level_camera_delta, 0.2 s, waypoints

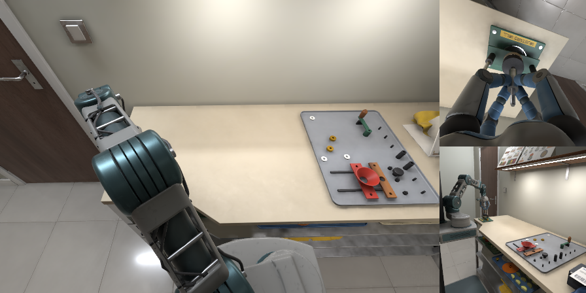R -293 581 431, -5 99 16, -89 -12 43, 13, tips 0 -16 156, 16 0 156, 0 16 156, -16 0 156. Base. Head -3 52. Camera 734, 0 78 62, 100 0 0

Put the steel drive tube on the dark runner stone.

R500514500500500500487t500511495i482495490m500486492r514495493 B500500500 E500500
